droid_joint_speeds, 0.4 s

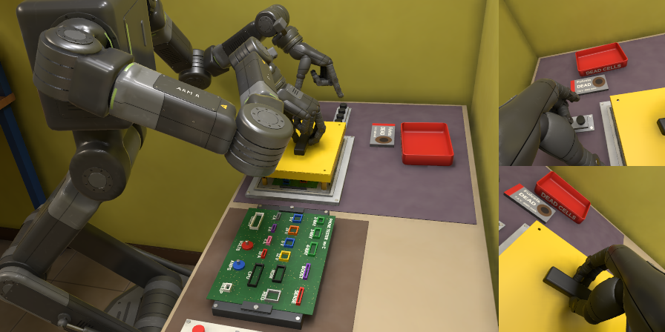R joints 67 10 -86 109 29 -109 103, 411 29 70, 0 0 -100, 96 -27 0, 19, tips 15 29 124, 24 63 125, 6 63 125, -10 42 56, -22 42 51. L joints 19 33 -10 120 44 -80 36, 461 195 99, 0 -41 -91, -100 2 0, 70, tips 15 12 123, 15 -101 125, 6 -44 74, -10 -40 66, -21 -39 59. Torso joints 269. Base. Camera 362 -992 636, -7 85 -53, 99 2 -10

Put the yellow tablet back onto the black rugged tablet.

[-0.04, -0.02, -0.04, -0.03, -0.05, 0.03, 0.02, 0.96, 0.000, 0.000, 0.000, 0.000, 0.000, 0.000, 0.000, 0.000, 0.000, 0.000, 0.000, 0.000, 0.000, 0.000, 0.000, 0.01, 0.00, -0.01, 0.00, -0.01, -0.02, 0.01, 0.27, 0.000, 0.000, 0.000, 0.000, 0.000, 0.000, 0.000, 0.000, 0.000, 0.000, 0.000, 0.000, 0.000, 0.000, 0.000, 0.001, 0.000, 0.000, 0.000]
